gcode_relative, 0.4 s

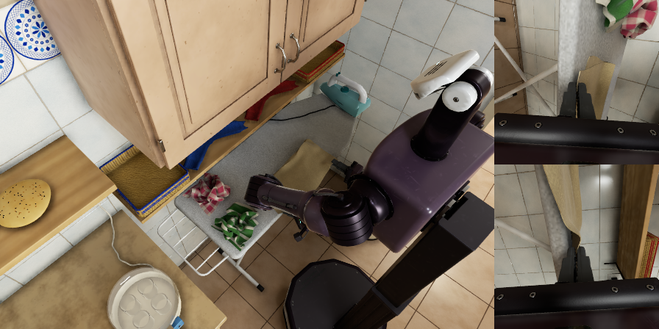R 397 -245 891, 99 14 -3, 3 1 100, 2. L 363 88 894, 84 11 -54, 53 7 84, 2. Base. Camera -66 614 2140, 46 -36 -81, -64 -77 -2

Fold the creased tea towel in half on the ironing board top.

T1 G91 G1 X-2.3 Y10.4 Z-0.2 A0.1 B0.1 C-1.8 S0.0
T2 G91 G1 X6.6 Y10.2 Z0.2 A-0.2 B0.0 C-2.0 S0.1
M100 (base) -4.5 -22.2 1.6
